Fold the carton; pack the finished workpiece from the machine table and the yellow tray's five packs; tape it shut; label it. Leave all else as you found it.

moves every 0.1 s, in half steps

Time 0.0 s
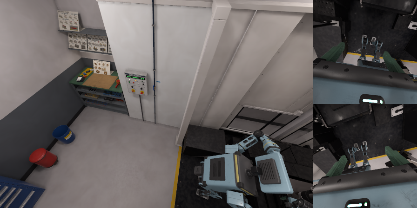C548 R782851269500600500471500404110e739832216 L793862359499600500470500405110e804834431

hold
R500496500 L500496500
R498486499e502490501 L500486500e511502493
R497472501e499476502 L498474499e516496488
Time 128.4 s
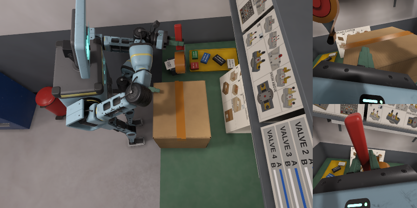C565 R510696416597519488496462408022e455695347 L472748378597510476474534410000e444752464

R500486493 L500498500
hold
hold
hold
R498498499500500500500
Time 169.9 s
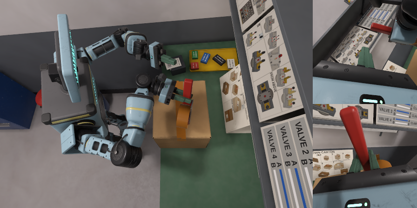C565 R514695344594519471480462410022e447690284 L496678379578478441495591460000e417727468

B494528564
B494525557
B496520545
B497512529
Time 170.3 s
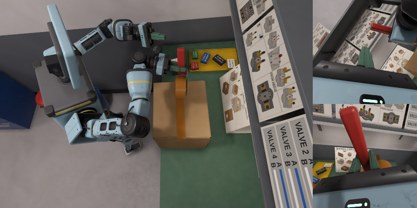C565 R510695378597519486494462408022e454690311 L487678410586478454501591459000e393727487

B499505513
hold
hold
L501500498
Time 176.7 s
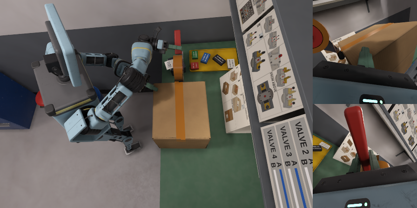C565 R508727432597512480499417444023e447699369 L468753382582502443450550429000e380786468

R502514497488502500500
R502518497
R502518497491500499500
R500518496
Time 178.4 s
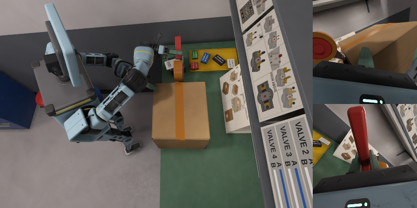C565 R508738432597511480499415448024e448704371 L468753382582502443450550429000e380786468

hold
R501510510484502500500
R501520522471502502500
R501524526467500502500
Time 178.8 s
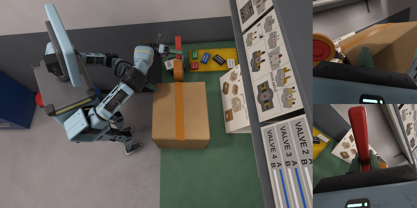C565 R508741435597509478499410457024e446707375 L468753382582502443450550429000e380786468

R500518523468500503500
R502514517471500502500
R502506513475502499500
R500496507479502500500
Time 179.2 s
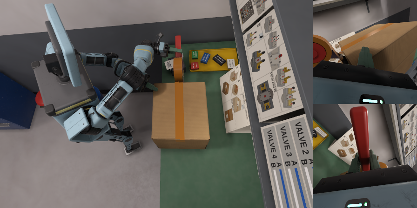C565 R508743439597506477499404472025e443711381 L468753382582502443450550429000e380786468

R501488503486500501500
R502482497
R501482494
R501486494
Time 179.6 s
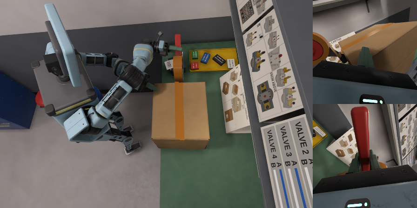C565 R508740439597506478500404474025e442709381 L468753382582502443450550429000e380786468

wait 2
R502498497
R502496497
R502490497
R502480497
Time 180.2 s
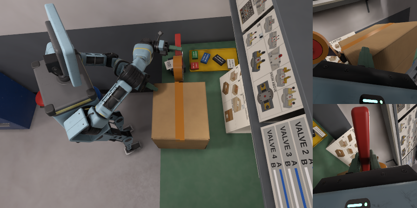C565 R508740439597506477500403474025e442709381 L468753382582502443450550429000e380786468

R502476497
R502476497
R502476497
R502476497
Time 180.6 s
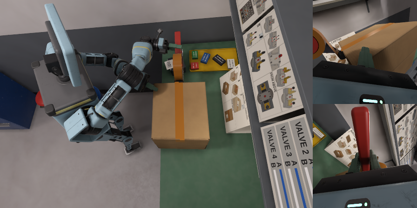C565 R508735439597506477500403474025e442706380 L468753382582502443450550429000e380786468

hold
hold
hold
R503504495491502499500
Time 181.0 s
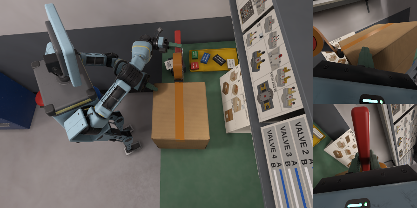C565 R508733439597506477500403474025e441705380 L468753382582502443450550429000e380786468

R502510492487502499500
hold
hold
hold
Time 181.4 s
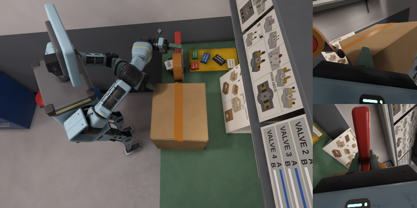C565 R508735439597504477499403477025e442706380 L468753382582502443449550429000e380786468

R502500485506500501500
R503498474521500500500e522490469
R502492469526500499500
R502488469529500498500
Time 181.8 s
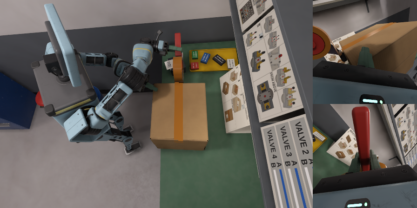C565 R508734434597508478499408461025e445704375 L468753382582502443449550429000e380785468

R500482468529500498500
R501480466529502498500
R500478463528500500500 L505514503
R501478462528500500500
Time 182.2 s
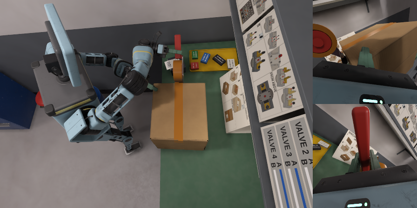C565 R508730426597513481499420440025e449699365 L468753382582502443450550429000e380785468

R501476462529500498500
R501478462529500498500
R501478459529500498500
R500476463526500499500
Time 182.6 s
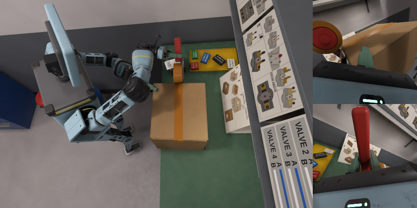C565 R507725418597516484498436423025e453695354 L468753382582502443450550429000e380785468

R500468496519502499500 L505512503
R503462527512502500500 L505508503
R502450529512500500500 L505500503
R502438508514498499500 L505492503502498501500
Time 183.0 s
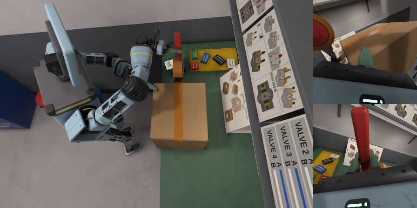C565 R508716421597518485497446416025e452693353 L468753382582504443449550429000e380785468

R499426486517498498500 L504482500
R498420471517500498500 L501474498
R497416466519500499500 L498470499
R497424468519500499500 L497474501
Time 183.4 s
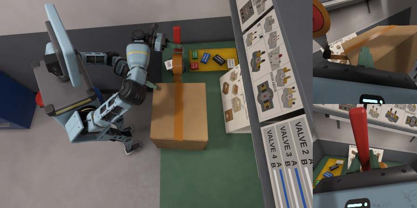C565 R508700416597519488497457410024e450686346 L469748382583504444450550429000e383782468

R499454481 L499484502
R501484494
R502498501498500499500
hold
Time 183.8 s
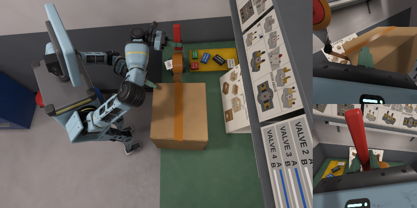C565 R508695414597520489497462408023e450684343 L469746382583504444450550429000e383781469

R498504503 L500502500
R499532518488502500500 L500512500
R503560534477504500500 L500526500
R506574542471504502500 L499532502
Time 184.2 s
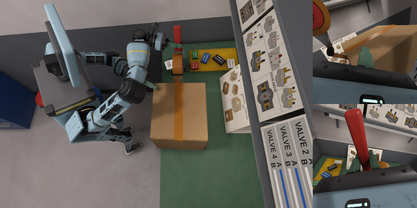C565 R508703418597518485496452412023e450686348 L469749382583504444450550429000e382783468

R504574541473504503500 L499528502
R502570536474504501500 L498524499
R501568531474504501500 L499520497
R501566526474502501500 L500514500
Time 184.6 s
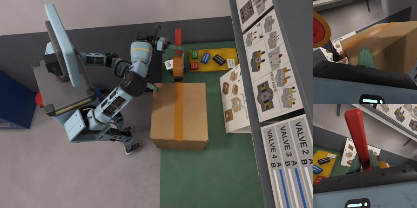C565 R509718426597516479494437423023e449693361 L468753382583503444450550429000e380785468

R502564520477500503500e503540534 L500516500
R503556511480500502500
R502546501486500501500
R499532490
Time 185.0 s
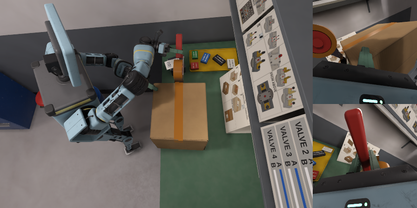C565 R509730428596514478495428431023e450701366 L468753382583502444451550429000e379786468

R498518480
R497504473504500500500
R499494469512502500500
R499486469514500499500
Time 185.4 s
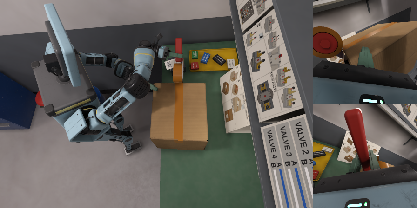C565 R508731422596516479494433426023e452700361 L468753382583502444451550429000e379786468

R498486467513500498500
R499486465513502498500
R500488468512502500500e505482468
R501494478504500500500e500482479
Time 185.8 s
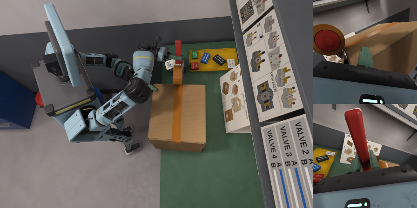C565 R508728417597517481494443418023e454697354 L468753382582502443450550429000e379786468

hold
R501504494495502501500
hold
R502500497
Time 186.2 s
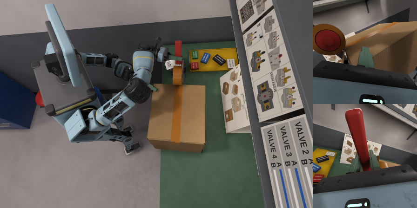C565 R508728416597517481493444417023e454696353 L468753381582502443450550429000e380786468

R502494497493500500500
R502488497490500501500
R502486497
R501488494
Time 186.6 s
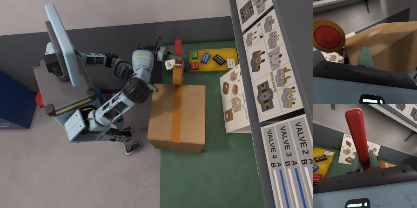C565 R508726415596517480493441419023e453695352 L468753382582502443450550429000e380786468

R502490489
R501492487
R500494488
hold
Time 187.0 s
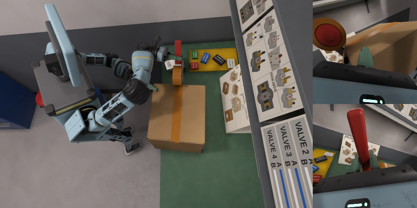C565 R507724413597517480493443418024e454693350 L468753382582502443450550429000e380786468

hold
hold
R504488516497500501500 L507512504
R504470533500500500500 L507508504
R503452532507500500500 L507502504e506490506
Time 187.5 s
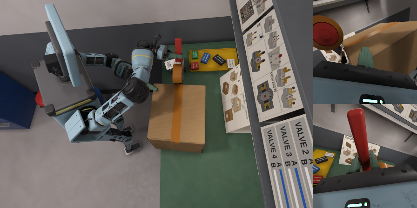C565 R508722415596517480493443418024e452693353 L468753382582502443450550429000e380786468

R501440514512500500500 L505494503
R501428491514498499500 L503484502
R498418476518498497500 L501474498
R496412467520500498500 L499470497
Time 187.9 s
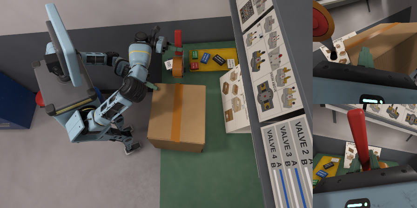C565 R508708417597519482493451413024e450687349 L469751383583504444450550429000e382783469

R496418467519500499500 L498472499
R498448480513500498500 L499484502
hold
hold
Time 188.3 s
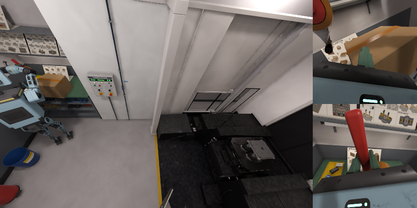C552 R012774612506519598593463502023e086762560 L046825576548504588575550457000e000860483

hold
R494496501495500504500 L482468477502498501540
R490492503490498510500 L465438453504498501540
R485484504490498515500 L456426441506498502540
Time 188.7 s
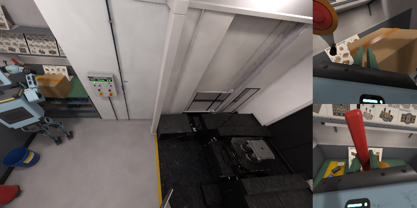C552 R011773613505523597594467503023e086762560 L042819571547503588575551458020e000858482

R483480503490498515500 L456428444505500503540
R486472500490498515500 L458426445507500505540
R491466499491500516500 L460424447508498506540
R498458496491504516500 L461424448507498507540
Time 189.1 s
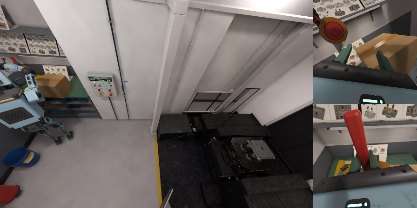C552 R008767613501531595598479506022e084761559 L032803559546500589574556462078e000849480

R505456493491506516500 L459424451509498509532
R511456491491508516500 L458424455512498511500
R518460488490510515500 L461424462515498513500
R527462483491510513500 L466432476518496516500
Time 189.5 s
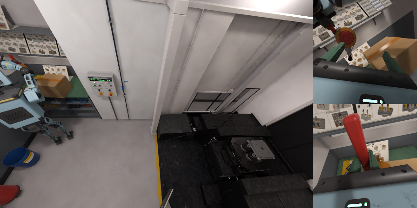C552 R011758611503538592600492501022e083758556 L024786549545496589569565468110e000837477

R531466478491512513500 L471442489522496518500
R536470474491514513500 L476452503526494519500
R534474473492512511500 L481464513526494519500
R523484485495506507500 L489482512516496512500
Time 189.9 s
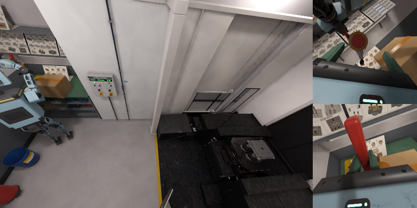C552 R017752607506544590600500493022e086755554 L019777549543487590562577481110e000831474

R509494494
L500500500
L501500498500500500500
hold
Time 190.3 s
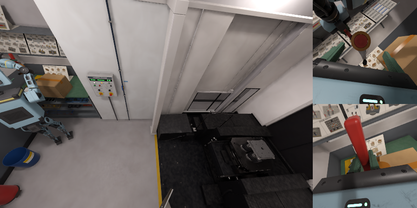C552 R019751606507545589600502491022e087754554 L018775550542485589559579486110e000831474

hold
L500500500
R500498500497502500500
hold
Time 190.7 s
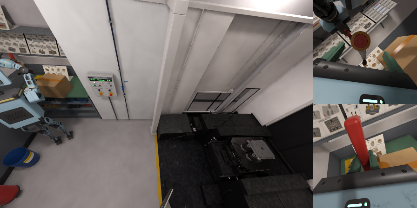C552 R019751606507546589600502491022e086754554 L018775550542485589559580486110e000831474

R500498497500500500500
hold
hold
B500499497
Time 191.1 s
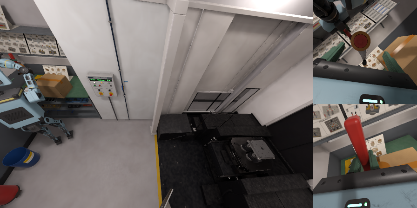C552 R019751605507545589600503491022e086754554 L018775550542485589559580486110e000831474

B501497487
B503494473
B505490458
B505487446
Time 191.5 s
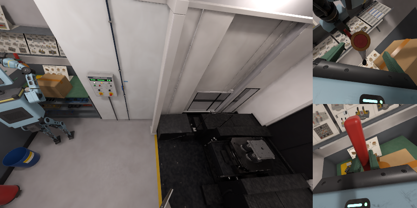C552 R031750610514545588599503484022e095754554 L026775554549484586558580482110e000831485

B506484437
B506483432
B507482428
B507483427
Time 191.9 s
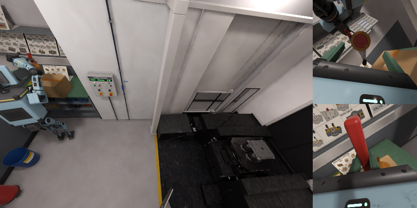C552 R072751620533545583592503462022e118754551 L054775567567485573552580469110e000831515

B506483429
B506484435
B505486443
L500498497 B504489454
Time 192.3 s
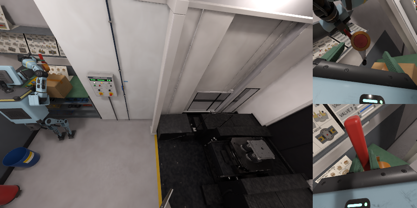C552 R107751620548546575583503445022e140754543 L080775572579485559545580460110e000831540

B503492467
B502496481
B503499490
B510499485
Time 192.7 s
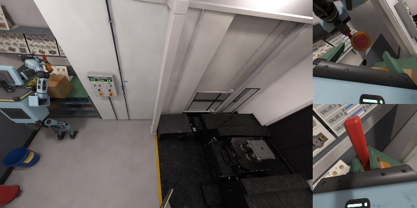C552 R116751619552545572580503440022e147754540 L087775572583485554543580457110e000831549

R497498500 B520497471
B525495462
B522496468
B511498484
